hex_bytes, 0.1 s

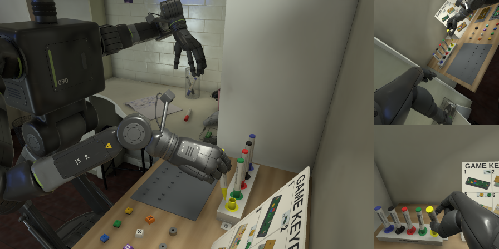R 84 366 505, 53 73 42, 77 -21 -60, 5, tips 13 31 124, 16 58 126, 7 45 63, -10 43 56, -22 42 51. L -4 247 935, 0 100 -1, -60 1 80, 96, tips 15 12 123, 21 -106 124, 4 -106 125, -13 -107 122, -28 -104 102. Base. Camera 513, 0 45 89, 100 -1 0

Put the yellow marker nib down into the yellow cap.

7FF83D80A7A68C2900FFF800800800800800800800800800800800800800800800800800800800800800000800800800800800800800800800800800800800800800800800800
